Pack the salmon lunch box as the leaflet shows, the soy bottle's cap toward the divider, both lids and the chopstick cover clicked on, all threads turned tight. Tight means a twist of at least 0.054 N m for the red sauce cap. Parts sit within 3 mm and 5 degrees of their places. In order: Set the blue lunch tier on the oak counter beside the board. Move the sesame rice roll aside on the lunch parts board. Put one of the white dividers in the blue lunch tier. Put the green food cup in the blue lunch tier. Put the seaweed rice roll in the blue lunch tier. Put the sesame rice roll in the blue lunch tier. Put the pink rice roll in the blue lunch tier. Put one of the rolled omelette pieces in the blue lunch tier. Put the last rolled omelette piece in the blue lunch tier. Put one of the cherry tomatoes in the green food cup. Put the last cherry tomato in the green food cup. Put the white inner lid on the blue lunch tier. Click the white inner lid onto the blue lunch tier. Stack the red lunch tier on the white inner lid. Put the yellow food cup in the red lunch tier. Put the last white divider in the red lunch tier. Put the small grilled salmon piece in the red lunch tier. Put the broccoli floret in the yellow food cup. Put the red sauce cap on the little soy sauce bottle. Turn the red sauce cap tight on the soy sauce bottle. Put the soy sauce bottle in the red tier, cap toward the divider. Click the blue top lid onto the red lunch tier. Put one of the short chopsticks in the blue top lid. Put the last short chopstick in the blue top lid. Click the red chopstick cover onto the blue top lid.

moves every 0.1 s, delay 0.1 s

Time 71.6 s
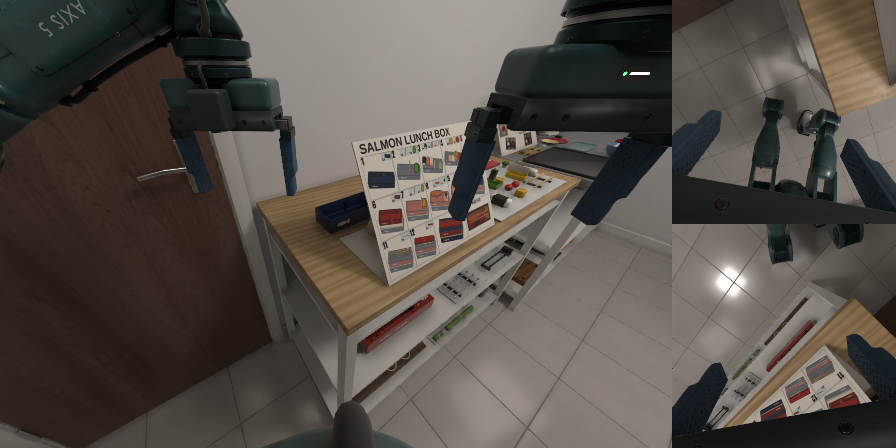C536 R545533297500600500400500506110e610513278 L469538321500600500600500495110e407517299 E503535

hold
E491501
E468504
E436508
E403512
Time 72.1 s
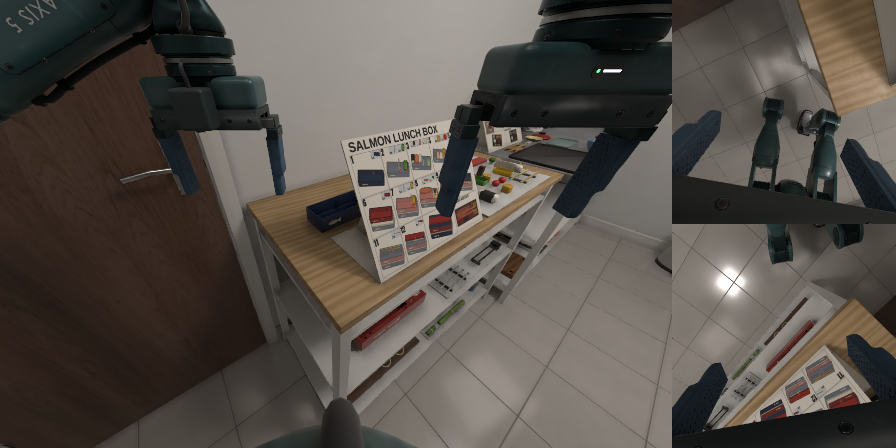C537 R537533301500600500400500495110e603512290 L459538317500600500600500506110e399517288 E497536

E377515
E364517
E365517
E381515
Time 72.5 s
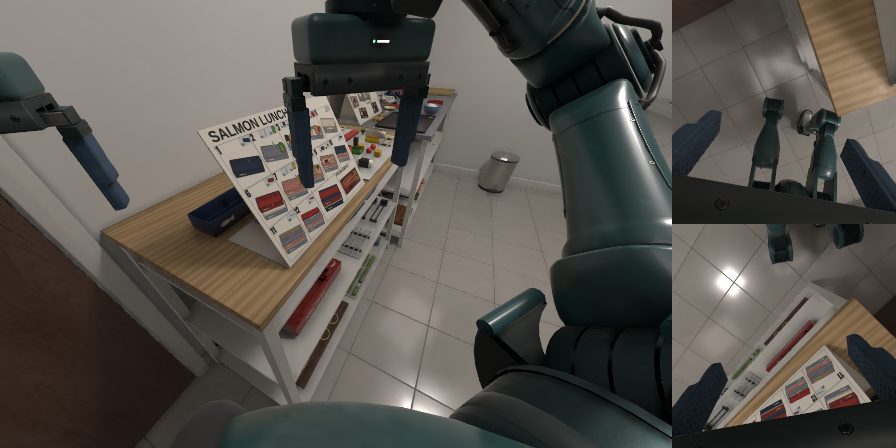C540 R500532310500600500414500449110e564511331 L423537288500600500586500552110e383515235 E470539

E410512
E445507
hold
hold
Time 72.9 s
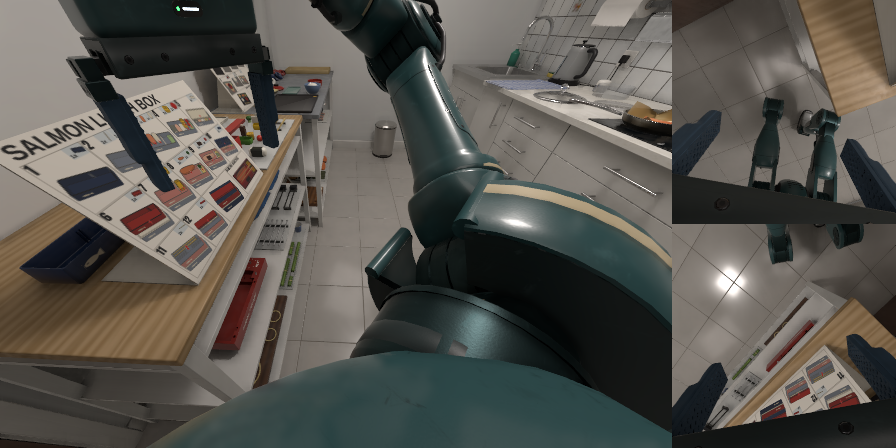C543 R469531304500600500439500421110e520510347 L406536255500600500560500580110e390514191 E448542

hold
hold
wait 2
L498508482e501497476
L497517464e504494453
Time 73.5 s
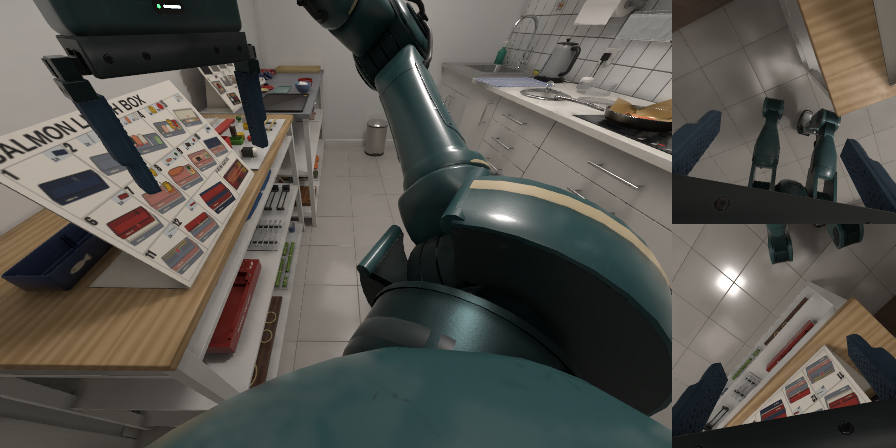C543 R468531304500600500440500420110e519510347 L406536253500600500559500581110e390514186 E447542

L496519456e507496444
L497519457e510499447
L497519458e510508452
L497519457
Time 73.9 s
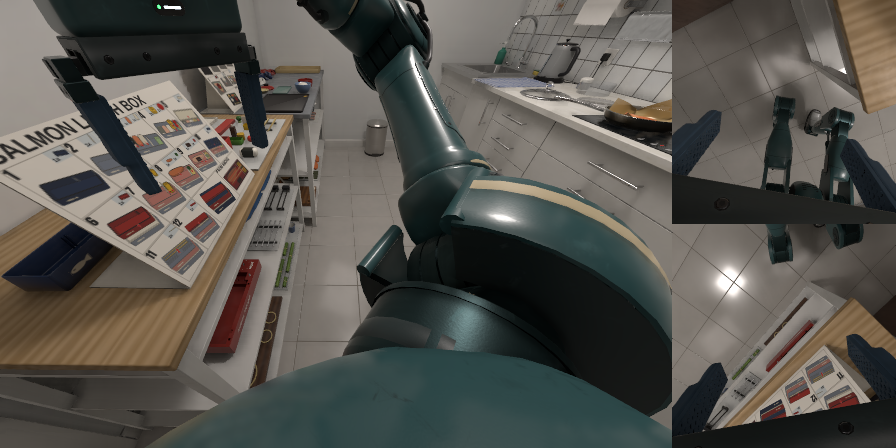C543 R468531304500600500440500420110e519510347 L405545235500600500559500581110e394515162 E447542

L496519457
L496519458
L497519458
L497519458
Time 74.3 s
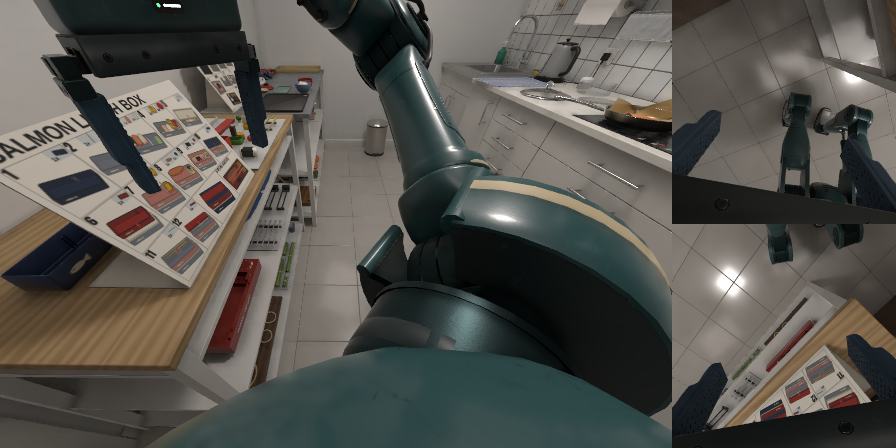C543 R468530304500600500440500420110e519510347 L403553216500600501559499581110e399526144 E447542

L496520458
L496518461
L498511476
L500503492
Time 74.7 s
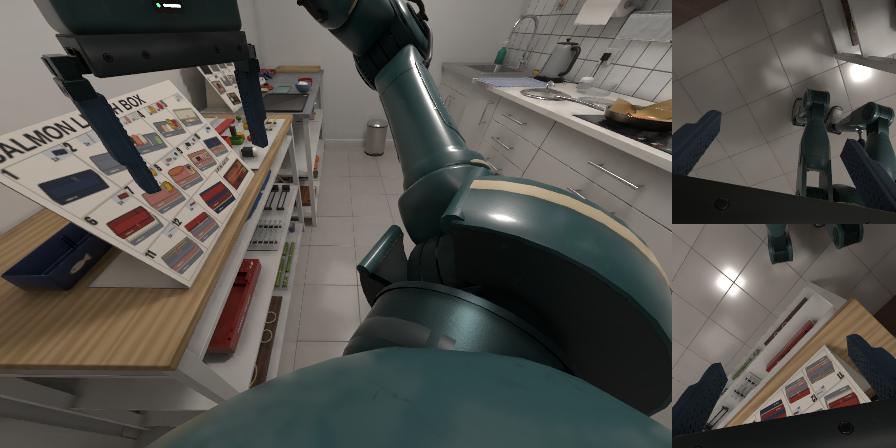C543 R468530304500600500440500420110e519510348 L402561199500600501559499581110e409536131 E447542

L500500500
hold
hold
R500497500e500497500 L500497500e500496500
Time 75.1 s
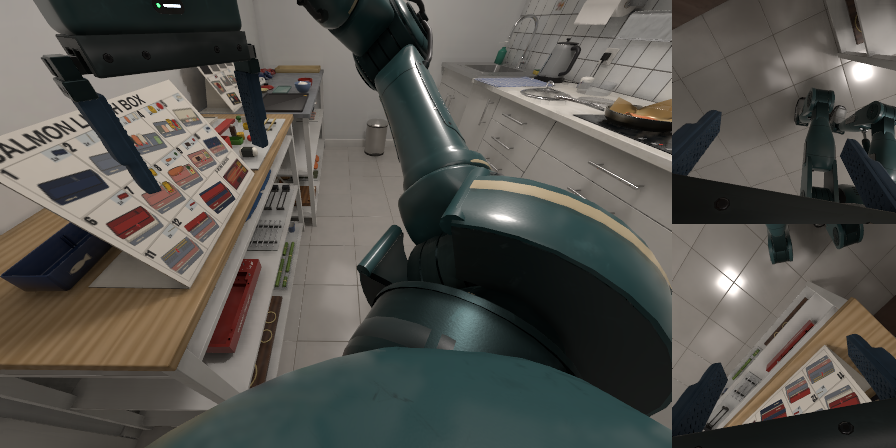C543 R468530304500600500440500420110e519510347 L402561198500600500559500581110e409536130 E447542

R500492500e500492500 L500492500e501491500
R500487500e500487500 L500487500e500486500
R500483500e500482500 L500482500e500482500
R500478500e500479500 L500478500e500479500
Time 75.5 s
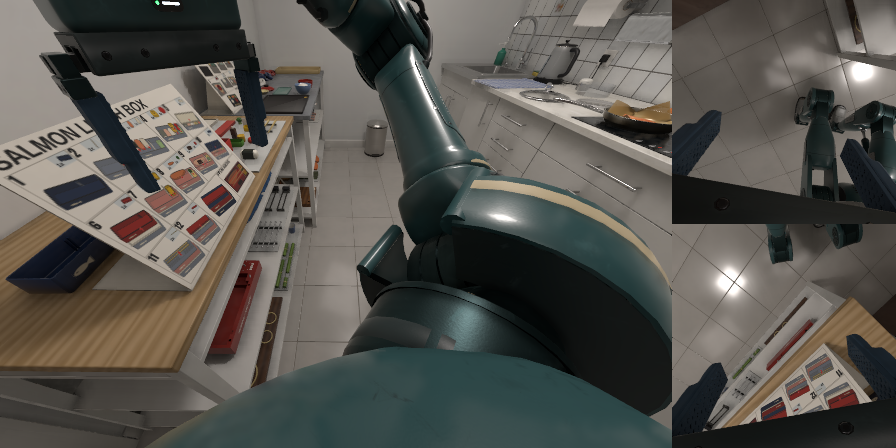C543 R468530304500600500440500420110e519509347 L402561198500600500559500581110e409535130 E447542

R500474500e499477499 L500474500e499477501
R500474500e499477499 L500475500e499478501
R500478500e500478500 L500478500e499479501
R500480500e500479500 L500480500e500479500
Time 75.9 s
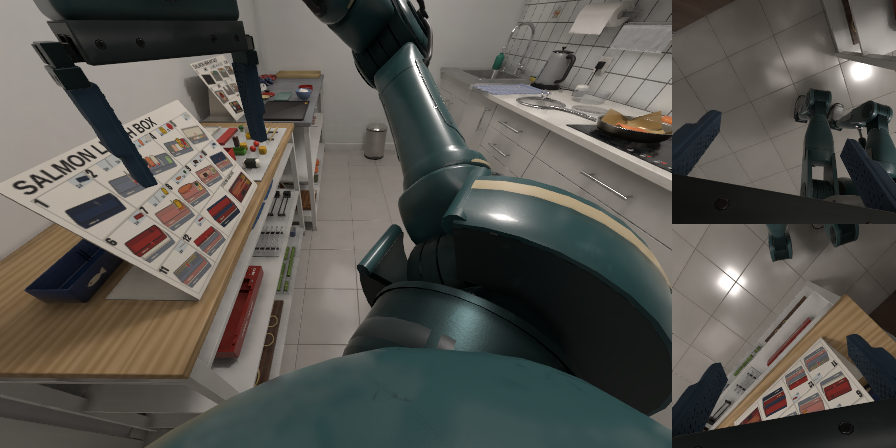C543 R468529304500600500440500420110e519508347 L402559198500600500559500581110e408534131 E447542

R500479500e500479500 L500479500e500479500
R500478500e500479500 L500478500e500479500
R500478500e500479500 L500479500e500478500
R500480500e500480500 L500480500e500479500
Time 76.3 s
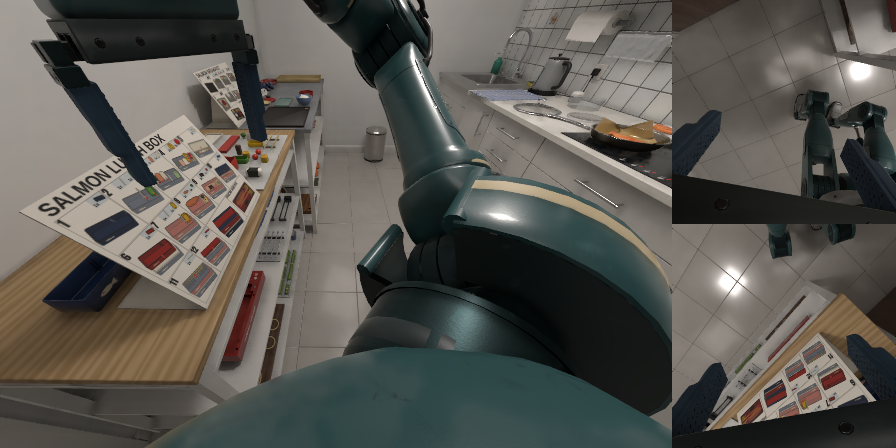C543 R468529304500600500440500420110e519508347 L402559198500600500559500581110e408534131 E447542

R500482500e500481500 L500481500e500480500
R500481500e500480500 L500481500e500481500
R500479500e500479500 L500480500e500480500
R500479500e500479500 L500480500e500479500
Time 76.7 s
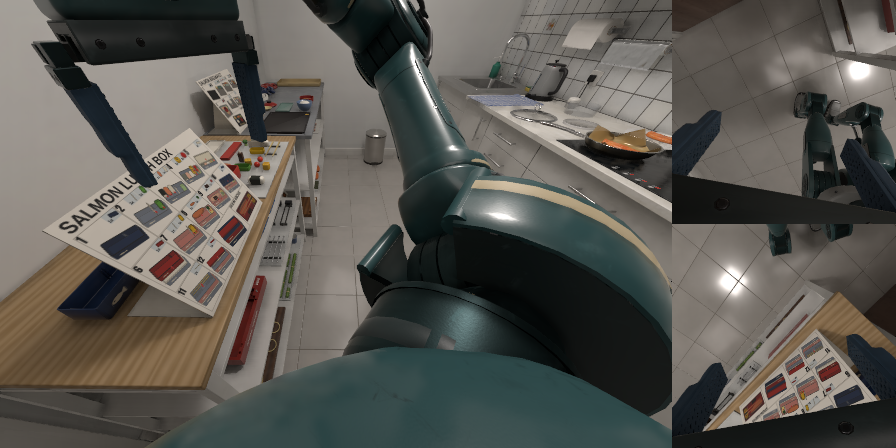C543 R468529304500600500440500420110e519508347 L402559198500600500559500581110e408534131 E447542

R500480500e500480500 L500480500e500479500
R500480500e500480500 L500479500e500480500
R500480500e500480500 L500479500e500480500
R500480500e500480500 L500480500e500480500
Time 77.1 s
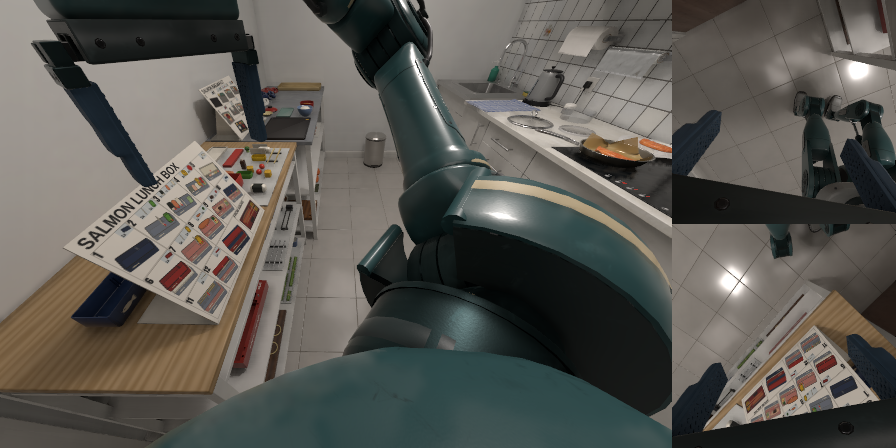C543 R468529304500600500440500420110e519508347 L402559198500600500559500581110e408534131 E447542

R500481500e500480500 L500481500e500480500
R500482500e500480500 L500482500e501480499
R500485500e501482501 L500485500e501481498
R500490500e501487501 L500490500e501487499
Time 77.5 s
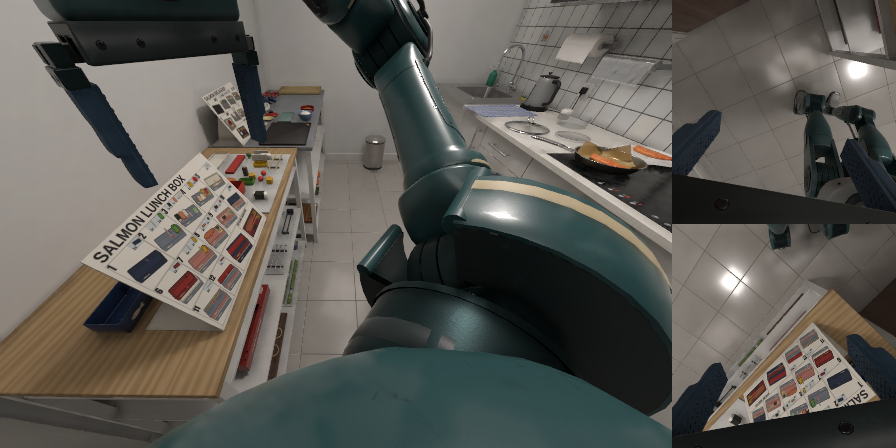C543 R468529304500600500440500420110e519508347 L402560198500600500559500581110e409535130 E447542

L500496500e501494499
hold
hold
hold
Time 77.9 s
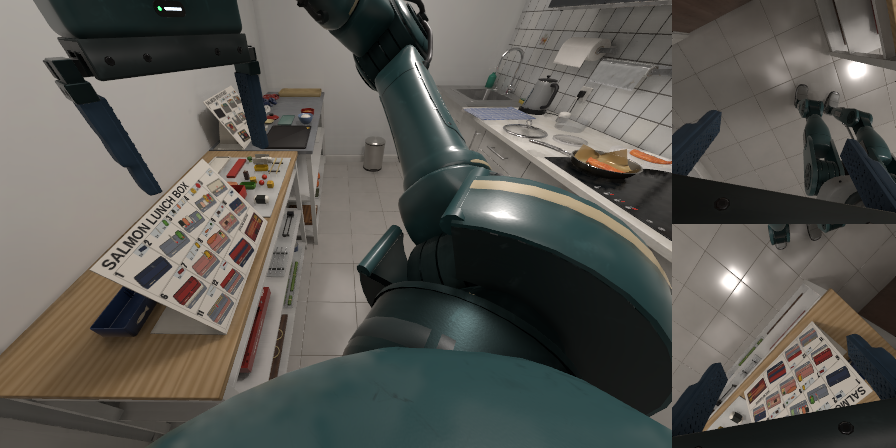C543 R468531304500600500440500420110e519510347 L402561198500600500559500581110e409536130 E447542

hold
hold
B500498503
B499496506
B498494510
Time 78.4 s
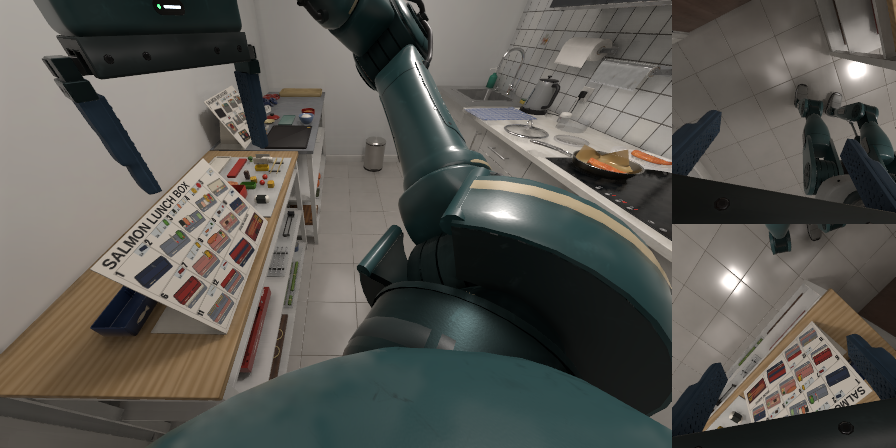C543 R468531304500600500440500420110e519510347 L402561198500600500559500581110e409536130 E447542

B497491513
B497489516
B497487519
B497485523
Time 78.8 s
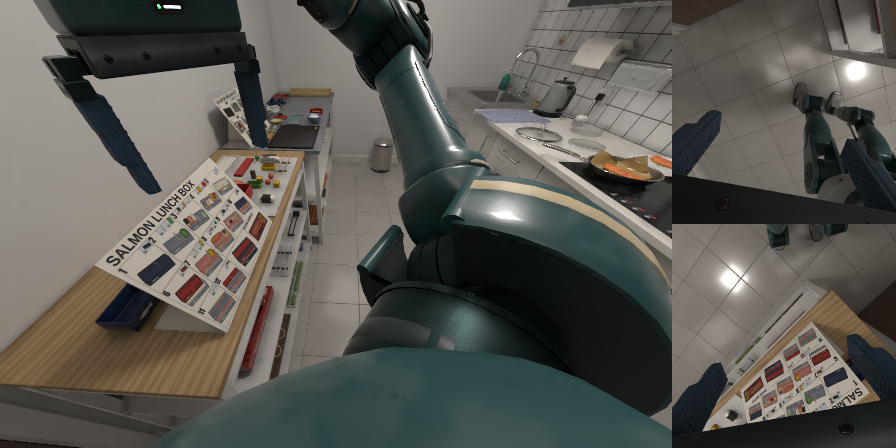C543 R468531304500600500440500420110e519510347 L402561198500600500559500581110e409536130 E447542

B496483526
B495481529
B494479531
B494477534
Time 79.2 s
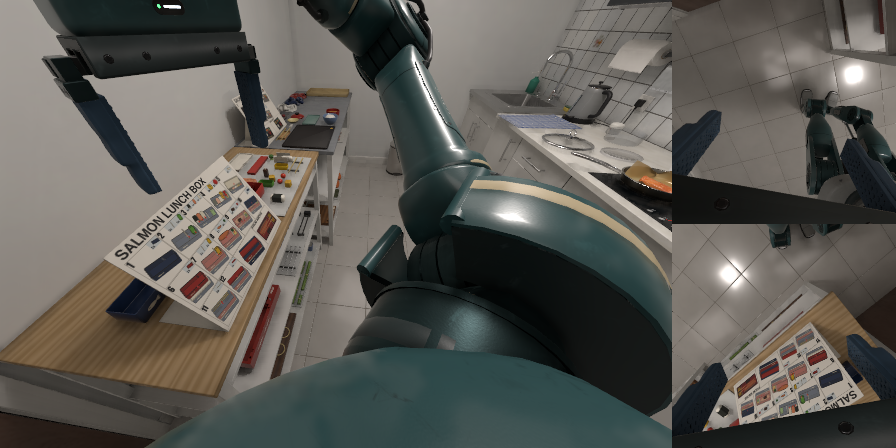C543 R468531304500600500440500420110e519510347 L402561198500600500559500581110e409536130 E447542

B494475537
B494473541
B494472543
B493470545
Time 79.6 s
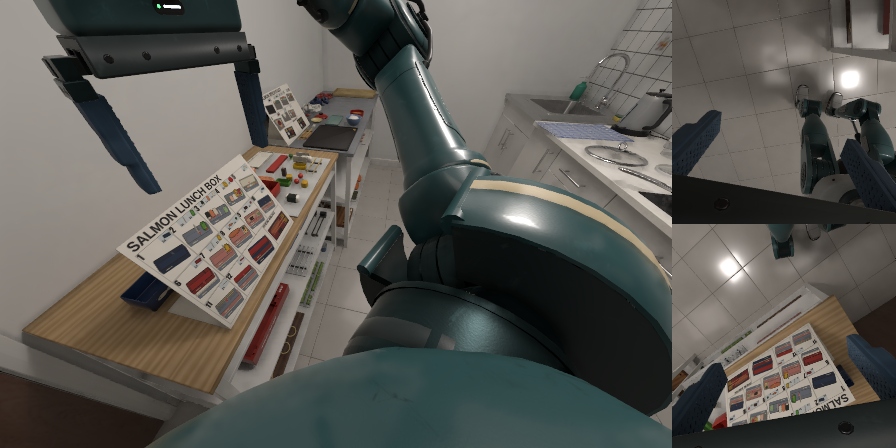C543 R468531304500600500440500420110e519510347 L402561198500600500559500581110e409536130 E447542

B493469547
B493467549
B492466551
B492465553
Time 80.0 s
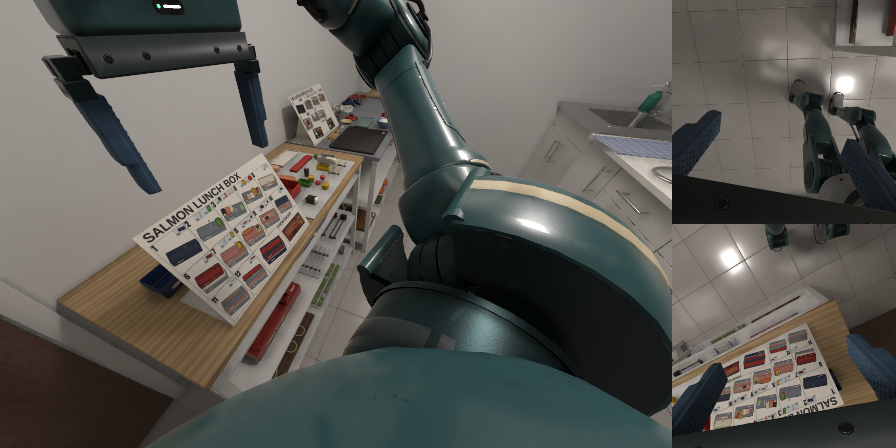C543 R468531304500600500440500420110e520510346 L402561198500600500559500581110e405536131 E447542

B492464555
B492462557
B492461558
B491461558
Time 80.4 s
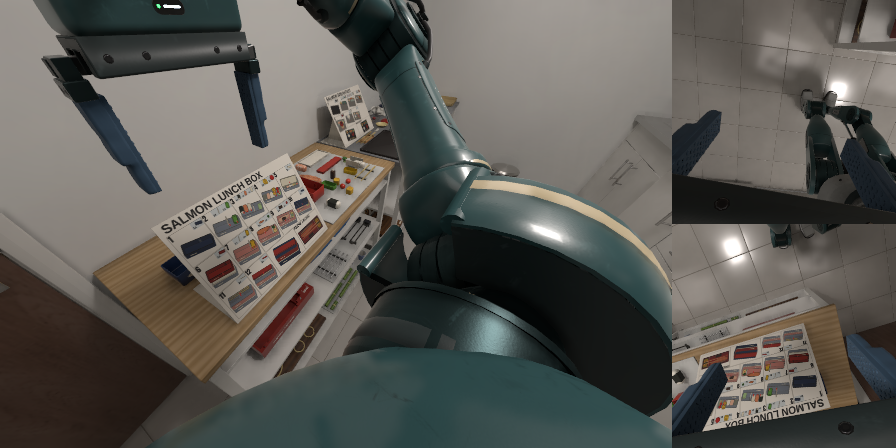C543 R468531304500600500440500420110e520510346 L402561198500600500559500581110e405536131 E447542

B491461559
B491460561
B492459561
B491459561
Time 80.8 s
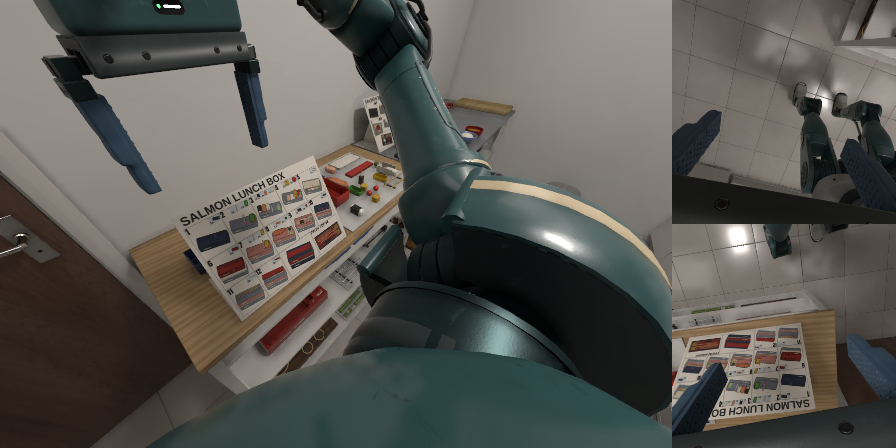C543 R468530304500600500440500420110e519510348 L402561198500600500559500581110e409536130 E447542

B491459562
B491459562
B491459561
B491459561
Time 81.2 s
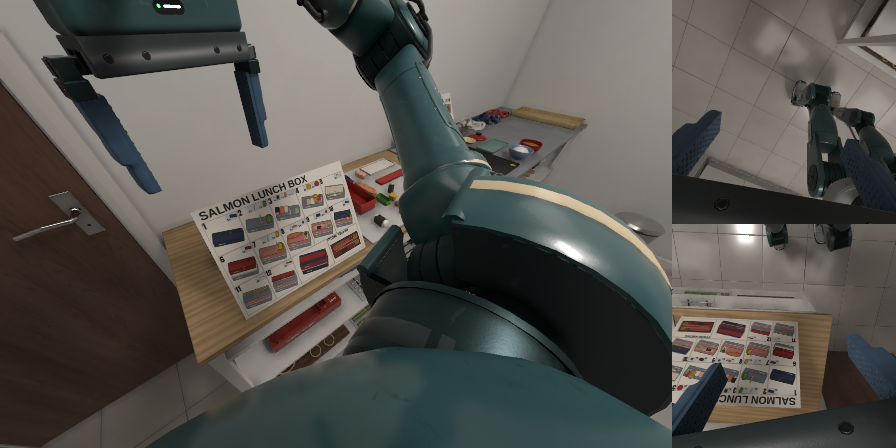C543 R468530304500600500440500420110e519510348 L402561198500600500559500581110e409536130 E447542

B492459561
B492460560
B491461559
B491462558
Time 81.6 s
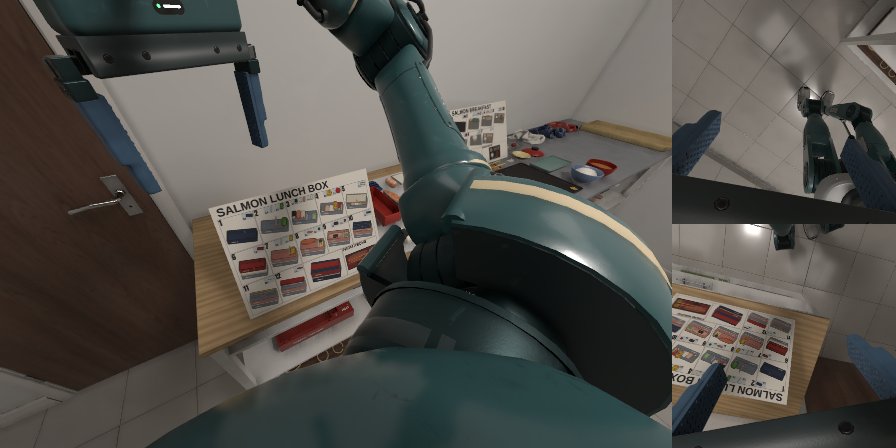C543 R468531304500600500440500420110e519510347 L402561198500600500559500581110e409536130 E447542

B492462557
B492463555
B492464553
B492466552
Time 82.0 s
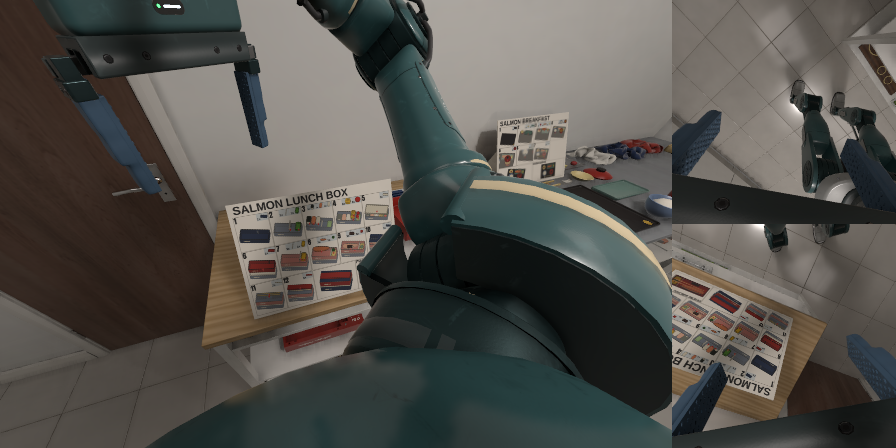C543 R468531304500600500440500420110e519510347 L402561198500600500559500581110e409536130 E447542

B493467550
B493468548
B493470546
B493471543
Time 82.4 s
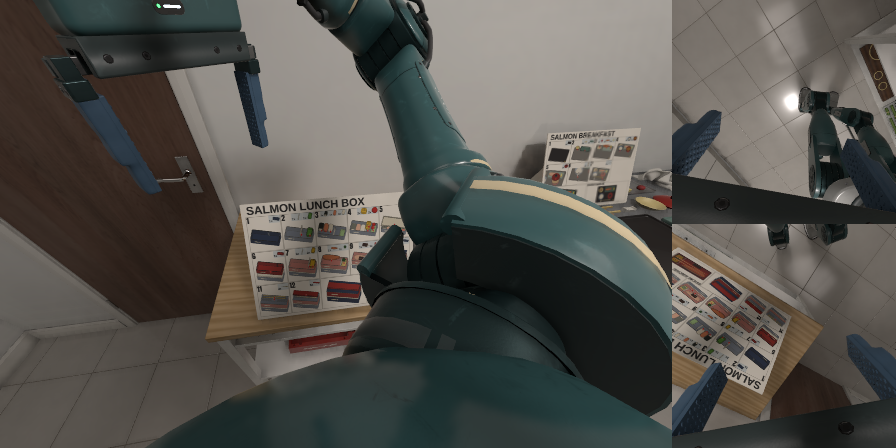C543 R468531304500600500440500420110e519510347 L402561198500600500559500581110e409536130 E447542

B494473541
B494475538
B494477536
B494478533
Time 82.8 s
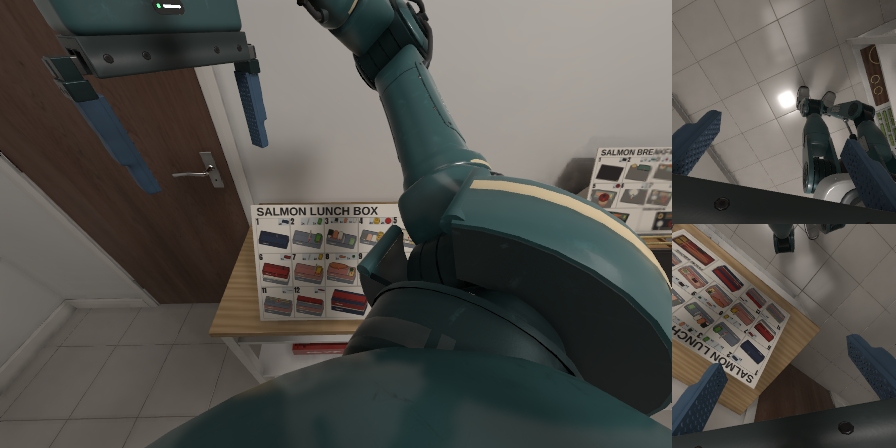C543 R468531304500600500440500420110e519510347 L402561198500600500559500581110e409536130 E447542

B495480530
B496482526
B496484523
B497487520
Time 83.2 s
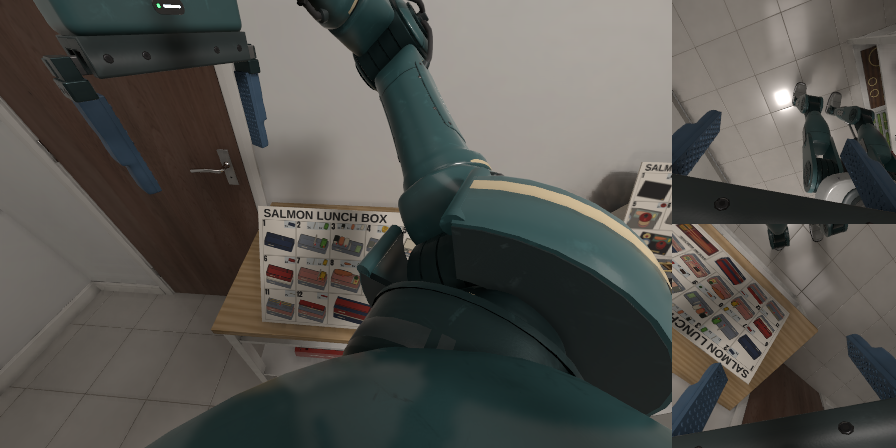C543 R468531304500600500440500420110e519510347 L402561198500600500559500581110e409536130 E447542

B497489517
B498491514
B498493511
B499495507
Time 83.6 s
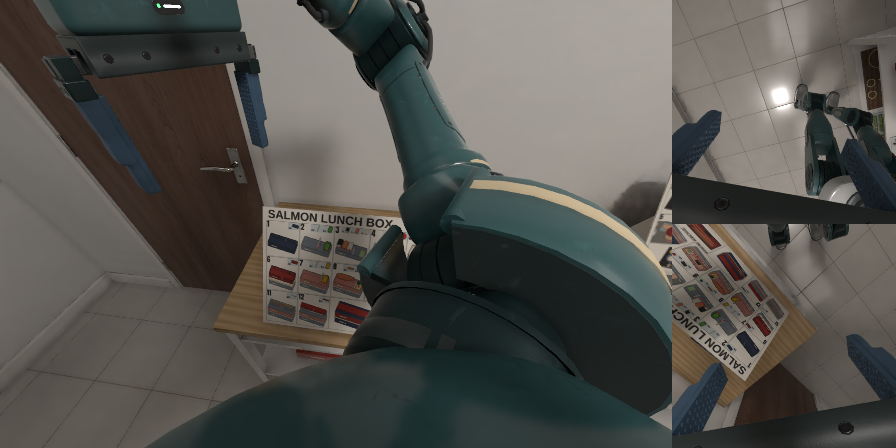C543 R468531304500600500440500420110e519510347 L402561198500600500559500581110e409536130 E447542

B499498504
hold
hold
hold
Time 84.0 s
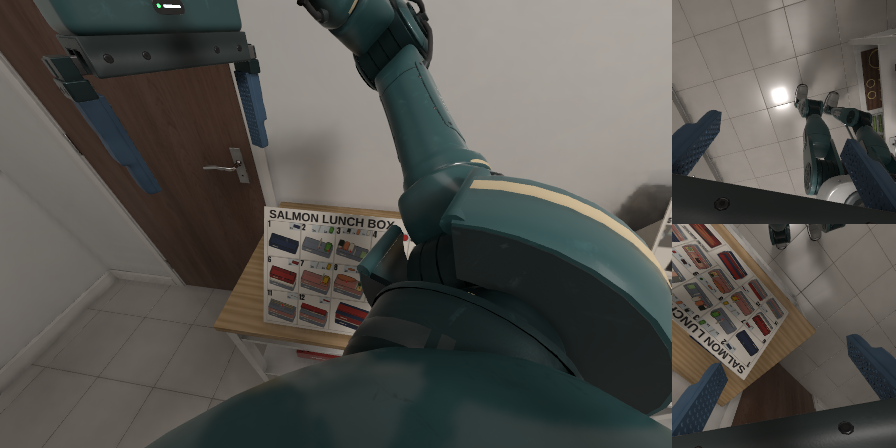C543 R468531304500600500440500420110e519510348 L402561198500600500559500581110e409536130 E447542

hold
R501509520500520500500e525494500
R502518540500541500500e545491499
R505521548500549501500e543501502
